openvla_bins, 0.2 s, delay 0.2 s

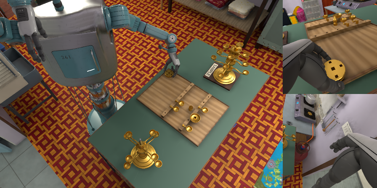R -345 -168 712, 6 54 84, 15 83 -54, 96, tips 15 -12 123, 21 106 124, 4 106 125. L 191 -144 1379, -33 79 52, -70 -57 42, 41, tips 16 -8 124, 15 -84 125, 6 -43 74. Base. Camera 1939, -7 -54 -84

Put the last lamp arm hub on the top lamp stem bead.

128 128 128 128 128 128 255 128 128 128 128 128 128 128 128 128 128 128 128 128 128 128 96 129 124 128 128 128 128 128 128 128 128 128 128
